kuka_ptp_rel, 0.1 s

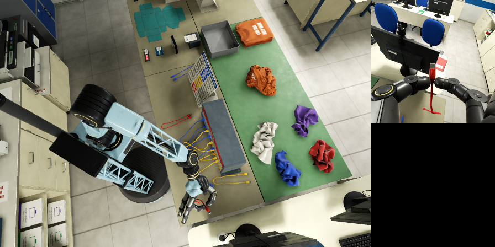R joints 82 18 0 124 83 -37 32, -12 -680 544, -51 -63 -59, -82 56 12, 6, tips 0 -17 158, 30 126 155, 0 12 161, -30 126 155. Torso joints 739. Camera -26 -639 1659, 30 22 -93, 48 -88 -5

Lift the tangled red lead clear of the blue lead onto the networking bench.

PTP_REL {A1 0.16, A2 -0.51, A3 -0.49, A4 0.80, A5 1.04, A6 -0.66, A7 -0.26}
GRIP(0.0)
